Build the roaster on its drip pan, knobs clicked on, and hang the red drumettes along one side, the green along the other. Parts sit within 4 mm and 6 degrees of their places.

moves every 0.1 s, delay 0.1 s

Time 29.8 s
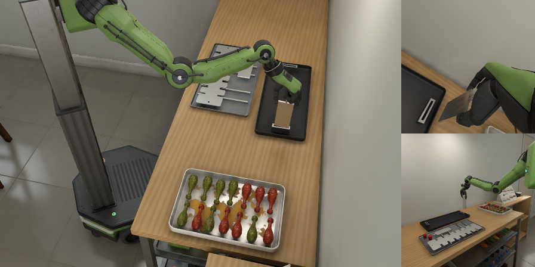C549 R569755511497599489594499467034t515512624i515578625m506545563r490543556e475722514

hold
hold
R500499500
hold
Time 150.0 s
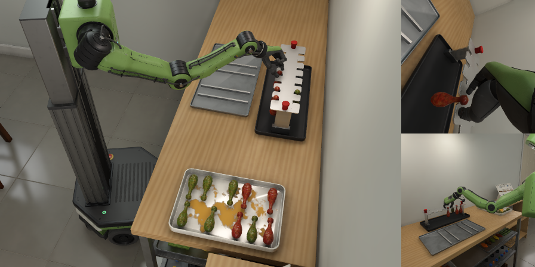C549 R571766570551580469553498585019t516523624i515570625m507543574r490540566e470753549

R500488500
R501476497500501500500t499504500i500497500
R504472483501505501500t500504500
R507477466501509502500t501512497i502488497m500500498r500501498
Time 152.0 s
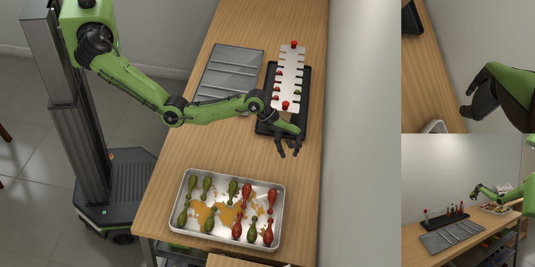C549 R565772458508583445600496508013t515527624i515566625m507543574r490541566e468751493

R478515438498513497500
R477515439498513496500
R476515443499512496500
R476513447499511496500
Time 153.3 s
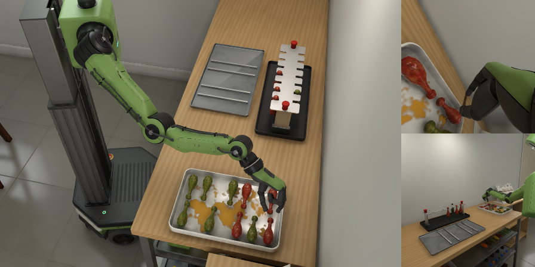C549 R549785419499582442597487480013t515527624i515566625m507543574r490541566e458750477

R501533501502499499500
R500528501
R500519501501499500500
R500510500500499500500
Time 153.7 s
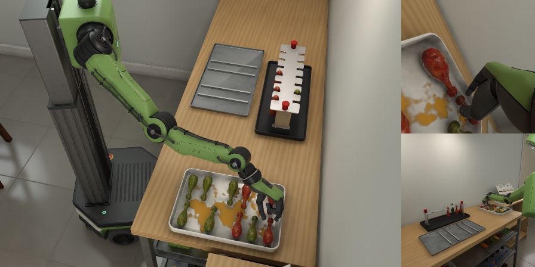C549 R549797419500583445597487481013t515527624i515566625m507543574r490541566e459751479

hold
R500502500
Rt501504500i500496500
hold
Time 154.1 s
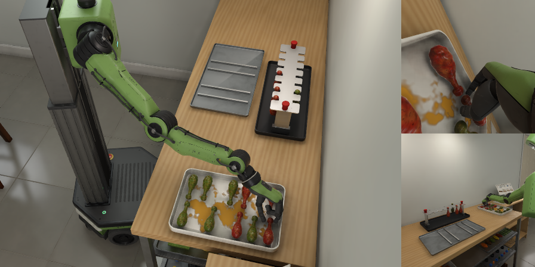C549 R549798419501583444597487482012t513528624i515566625m507543574r490541566e459751479

Rt502505500i500495500
Rt502504500i501495500
Rt502501500i500498500
Rt502503499i500496499m500500498r500500498
Rm500500497r500500497
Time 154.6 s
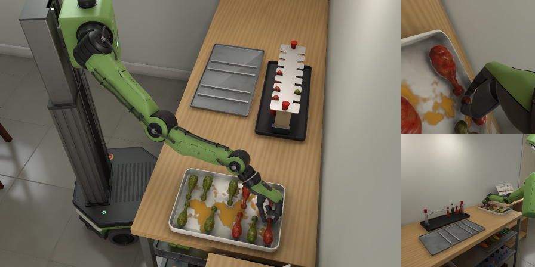C549 R549798419501583444597487482008t513530624i515562626m507543573r490541566e459751479

Rt502506499i501495499
Rm500500497r500500497
R501498498501500503500
R501496498502501506500m500500498r500501498
R502492499502500508500
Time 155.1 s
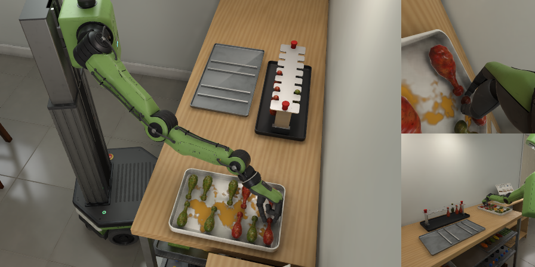C549 R549798419498584445598490481007t514531624i516562626m507543570r490541561e462747480

R501488500502499508500
R500482498501500506500
R498478495499500503500
R497478491498500501500
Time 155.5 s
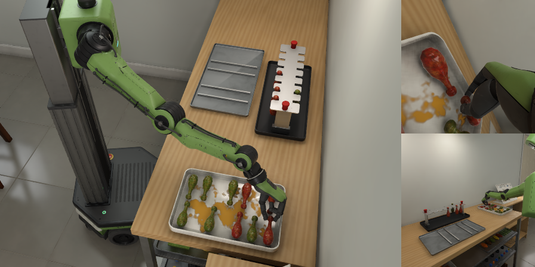C549 R549792418490584447598500481007t514531624i516562626m507543569r490542561e466741480

R497480489498501501500
R497482488498500501500
R497485489498500500500
R497491493
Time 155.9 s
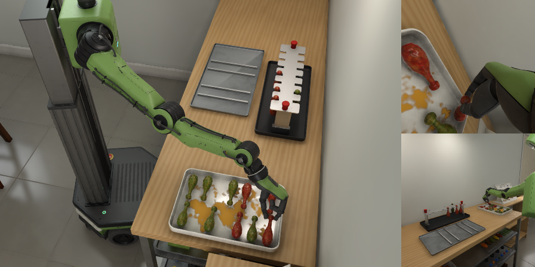C549 R548784413489582444598500481006t515531624i516562626m507543569r490542561e466738478

R499496497499500500500
hold
hold
Rt500506499i501493498
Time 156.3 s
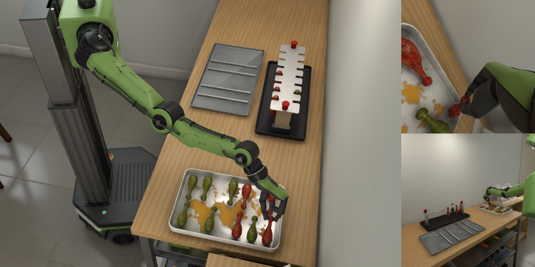C549 R548783412489582443598500481006t515531624i516562626m507543569r490542561e465738477

R500499501t500510497i502489496m500501498r500500499
R500490500t500513496i502487495m500500497r500500497
R501478502
R507468513501500500500t501514496i501488496m500500497r500501497
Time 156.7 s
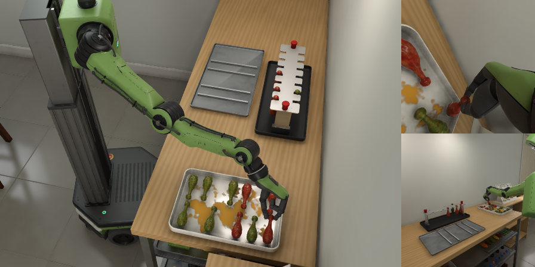C549 R548778412489582443598500481005t513532624i516560625m507544566r490542558e465737477

R513465527503499500500
R520469541505497500500m500501498
R524476550506495500500
R525479556507495499500
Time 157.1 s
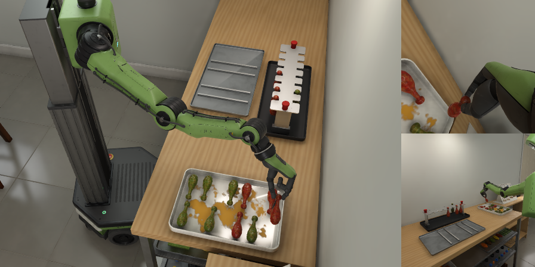C549 R554767425491585448599501484005t513532624i516560625m507544564r490543557e468736480

R523480557507495499500
R521479557507495499500
R519479557507495499500
R518479558507495499500
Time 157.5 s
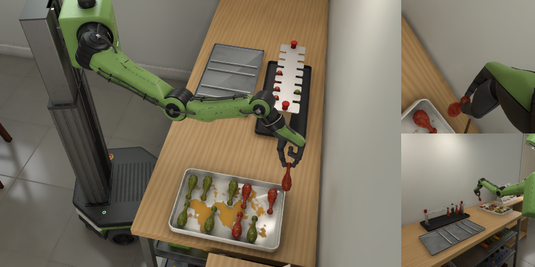C549 R564758450496590456600501492006t513532624i516561625m507545564r490543557e474735489

R516480559507495499500
R514479559508495499500
R513479560508495500500
R511479560507494500500
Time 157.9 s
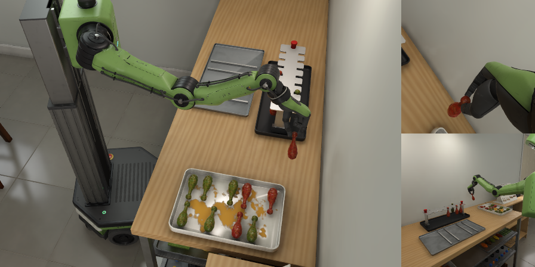C549 R571750475500594466600500500006t513532624i516561625m507545564r490543557e480732500

R509479561507494500500
R507479560507495500500
R505479561508495500500
R503480561507495501500
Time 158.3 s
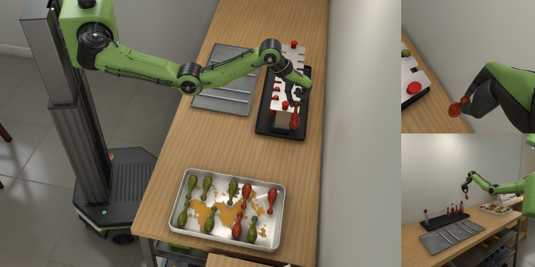C549 R574740504503597478600499509006t513532624i516561625m507545564r490543557e485726515

R501481562507495501500
R499488563507495501500
R496495564507496501500
R494500564507496500500
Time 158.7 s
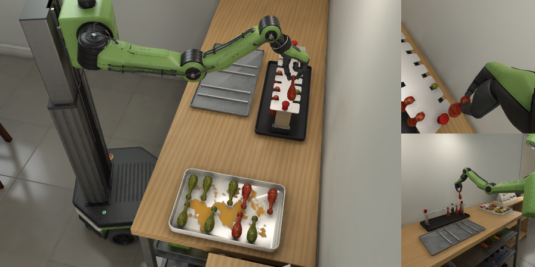C549 R574735531503599488599499516006t513532624i516561625m507545564r490543557e486723527

R492502564507495501500
R490503564507495501500
R488504563507495501500
R485508562507495501500
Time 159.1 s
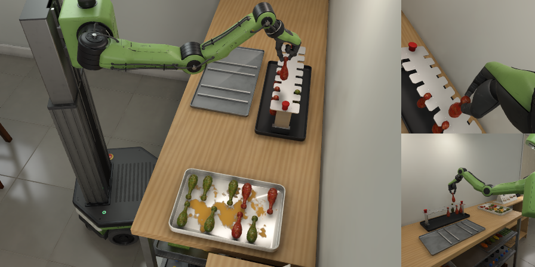C549 R569736559502600498597499523006t513532624i516561625m507545564r490543557e484725540

R484514558507495501500
R487532547506495501500
R491548534505496501500
R494555524504498501500t502515495i502486495m500500499r499501499
